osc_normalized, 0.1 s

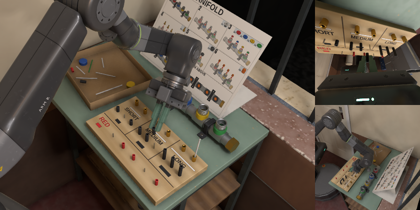R 531 -171 96, -65 1 -76, -3 -100 2, 9. Base. Camera -67 -443 855, 63 29 -72, 47 -88 7

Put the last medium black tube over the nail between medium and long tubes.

[-0.010, -0.018, -0.019, 0.006, 0.066, 0.005, 1.00, 0.000, 0.000, 0.000]
